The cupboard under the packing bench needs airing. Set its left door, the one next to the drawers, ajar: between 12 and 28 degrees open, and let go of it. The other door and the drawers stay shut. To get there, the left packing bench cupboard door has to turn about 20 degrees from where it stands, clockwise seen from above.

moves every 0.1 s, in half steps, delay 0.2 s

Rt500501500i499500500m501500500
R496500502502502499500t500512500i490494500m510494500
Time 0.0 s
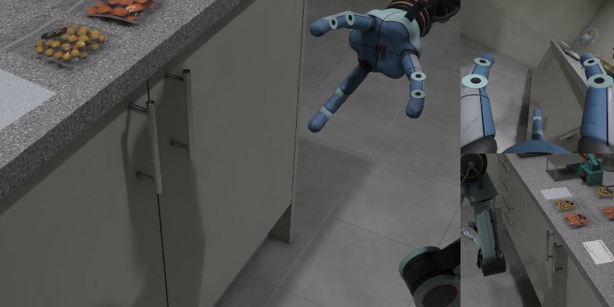C539 R532622436446507416416501554142t500418647i571541647m429541647e573531478

R488500504503502496500
R482498504505504493500t500510499i491495499m509495499
R477498507507508487500t500507499i491495499m509495499
R475502508510512479500t500506500i490495500m510495500
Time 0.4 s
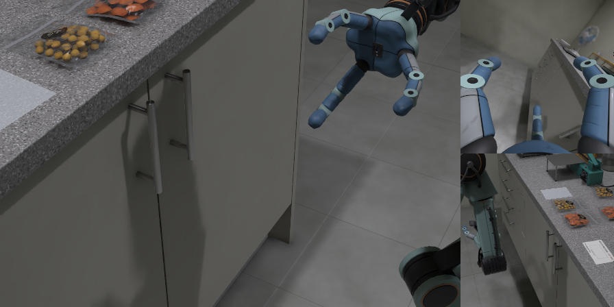C539 R530622437445511417417502556123t500430647i560535647m440535647e575530477

R477506507513514473500t500505500i490494500m510494500
R481508507514514471500t500506500i489494500m511494500
R485510505513516469500t500507500i490494500m510494500
R481510507513518469500t500508500i490494500m510494500
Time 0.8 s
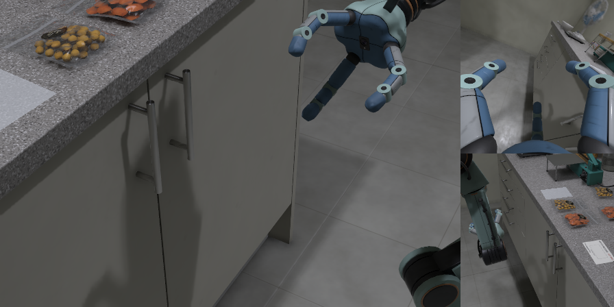C539 R525624438441528424424512564100t500438646i548528647m452528647e585523474

R478508509514518471500t500509500i490494500m510494500
R473508509515518472500t500509500i490494500m510494500
R470508508516518474500t500509500i490494500m510494500
R470506508518520473500t500511500i496497500m504497500
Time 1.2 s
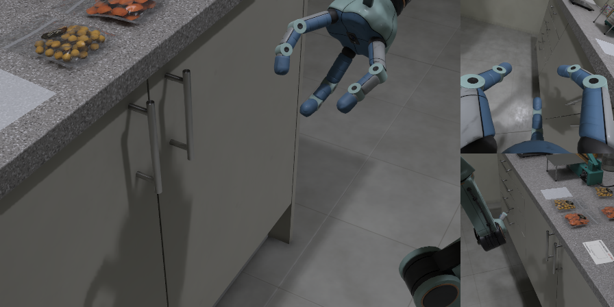C539 R520626440440548436436520575074t500449646i536521647m464521647e594518470

R473506509516522474500t500512500i496497500m504497500
R473508509517524476500t500512500
R470510508518524478500t500503499i492496498m508496498
R470512506517526480500t500513496i480489492m521489492
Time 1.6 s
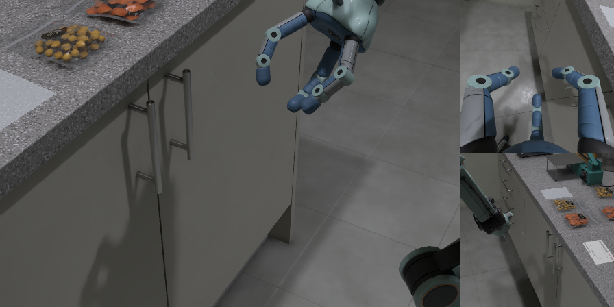C539 R514629443442567453453521586055t500463647i530517647m470517647e600516467

R472514507518528482500t500506499i493496498m507496498
R472518507518530487500t500514496i488493495m512493495
R472520507517530489500t500495502i512507504m488507504
R479522506516528492500m488507504
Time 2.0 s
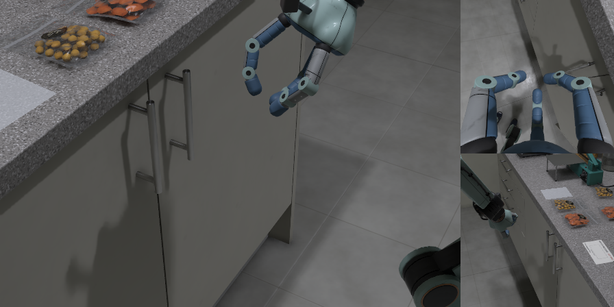C539 R507632445444579474474514596028t500473644i517510643m483510643e599516465

R480516505513524498500i512507504
R479510502510520502500t500497501
R481514503508518503500
R481524507512524505500
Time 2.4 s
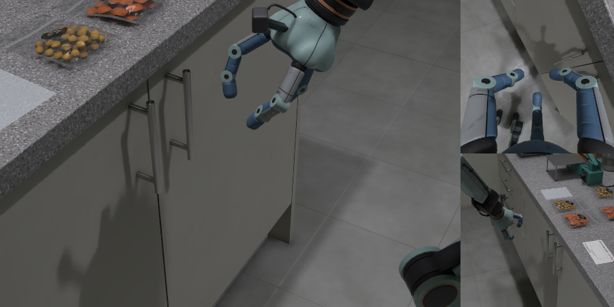C539 R502636447444582492493504600050t500467646i528516646m472516646e594518462

R478530509514528511500
R475534508512530516500
R476536510512530519500
R477538512511530521500
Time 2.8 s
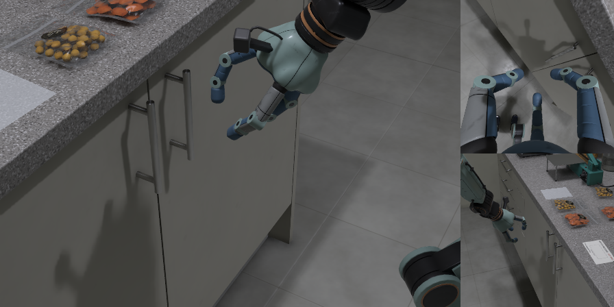C539 R498642449439578511512496599051t500466646i529517646m471517646e586523457

R478540513510528524500
R479542515507526528500
R480540514505522529500
R483538515504520527500
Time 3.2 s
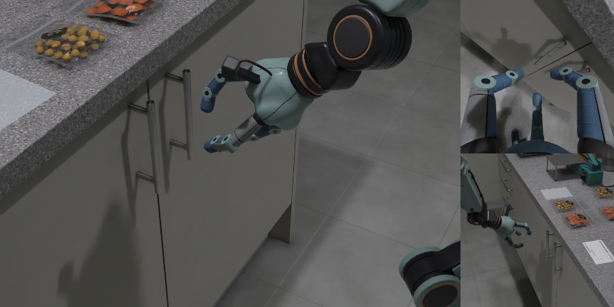C539 R492651452430565530534493594051t500466646i529517646m471517646e575533450

R485536514505518524500
R488530512504514521500
R491522509502510517500
R495514507502508513500
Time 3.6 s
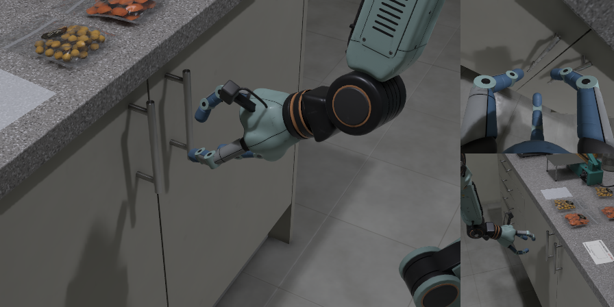C539 R489658456424551541546498589051t500466646i529517646m471517646e565544444

R497510504502504508500
hold
hold
hold
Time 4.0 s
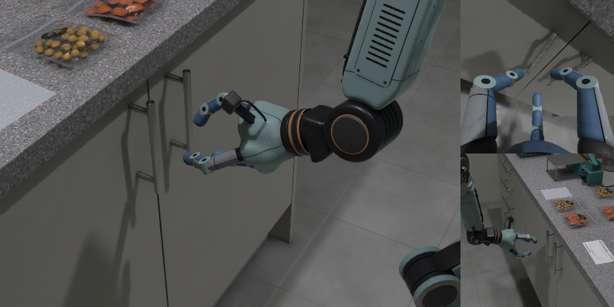C539 R488660457423545544550500587051t500466646i529517646m471517646e563549442

R491504504
R481508512
R464516522
R452522529
